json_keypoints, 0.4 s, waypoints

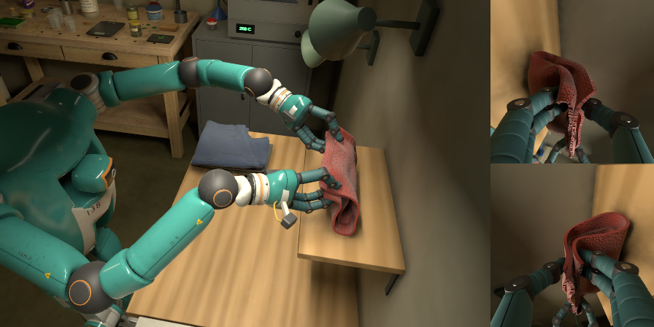R 748 -82 1268, 89 41 -21, -23 0 -97, 9, tips 0 -13 144, 12 14 146, -12 14 145. L 752 86 1263, 86 -40 -32, 34 -1 94, 9, tips 0 13 145, 12 -13 146, -12 -13 146. Base. Camera 662 -616 1783, -13 74 -66, 98 19 3
{"right": {"points": [641.4, -131.7, 1293.5, 751.1, -82.4, 1282.0, 744.3, -82.6, 1253.6], "thumb": [0.0, -12.7, 144.2], "index": [11.5, 13.7, 145.6], "middle": [-11.5, 13.5, 145.5]}, "left": {"points": [648.7, 134.5, 1301.4, 756.6, 85.8, 1277.0, 746.6, 86.1, 1249.6], "thumb": [0.0, 13.3, 145.1], "index": [11.5, -13.1, 146.0], "middle": [-11.5, -12.9, 146.1]}, "base": [0.0, 0.0, 0.000]}

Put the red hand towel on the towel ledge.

{"right": {"points": [603.6, -131.3, 1242.1, 712.7, -82.2, 1228.4, 708.5, -82.4, 1208.9], "thumb": [0.0, -2.6, 139.9], "index": [11.5, 5.8, 142.8], "middle": [-11.5, 6.1, 142.8]}, "left": {"points": [610.9, 134.3, 1251.0, 717.9, 85.6, 1225.0, 711.5, 85.7, 1206.0], "thumb": [0.0, 1.8, 140.1], "index": [11.5, -4.3, 143.1], "middle": [-11.5, -4.4, 143.2]}, "base": [0.1, 0.0, 0.000]}
